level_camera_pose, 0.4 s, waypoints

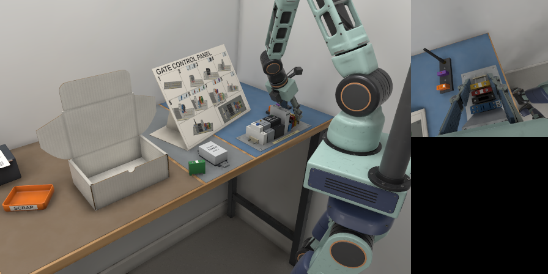R 338 563 1200, 43 83 36, 64 1 -77, 48. Base. Camera 617, 0 49 87, 100 0 0
R585641550543583536564501423048 B500500500

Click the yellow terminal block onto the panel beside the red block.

R585641550542583536564501423065
